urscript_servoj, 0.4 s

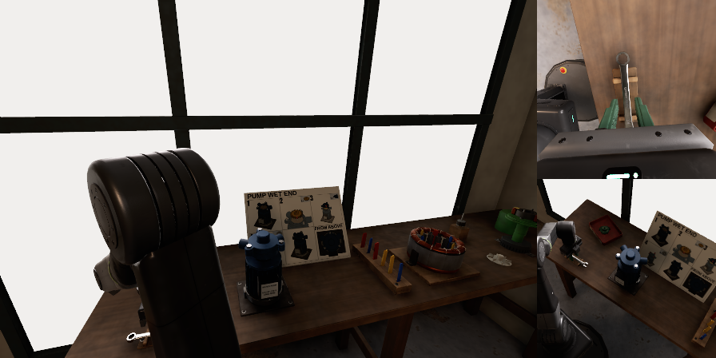R joints -44 23 100 0 57 -53, 389 232 795, 0 0 -100, 99 13 0, 29. Torso joints 264. Base. Camera -77 -8 1350, 95 -9 -30, -10 -100 0
servoj([-0.7766, 0.4074, 1.7450, -0.0011, 0.9927, -0.9201])
rq_move(188)
set_torso([0.264])
set_base([0.000, 0.000, 0.0000])

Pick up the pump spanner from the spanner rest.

servoj([-0.7758, 0.4274, 1.7621, -0.0015, 0.9553, -0.9141])
